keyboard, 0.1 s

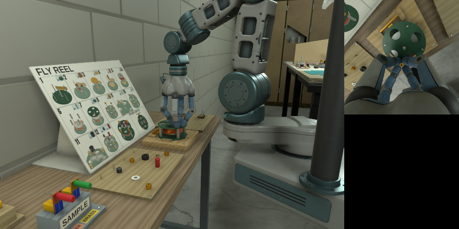R 19 241 842, 0 100 0, 98 0 -22, 11, tips 0 -15 157, 15 0 158, 0 15 158, -15 0 158. Base. Camera 317, 0 25 97, 100 1 0

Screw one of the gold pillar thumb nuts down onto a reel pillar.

> z11 thumb 0 -4 -1 index 5 0 -1 middle 0 4 -1 ring -4 0 0
